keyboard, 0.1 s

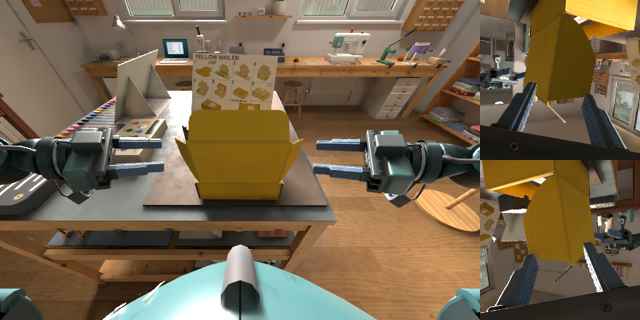R 165 211 246, -88 26 40, -38 15 -91, 56. L -171 210 250, 88 27 39, -36 -14 92, 56. Base. Head 0 42. Camera 409, 0 67 74, 100 0 0

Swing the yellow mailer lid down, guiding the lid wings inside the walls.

R> a2 f1 w1 e1 j1 L> d2 f1 q1
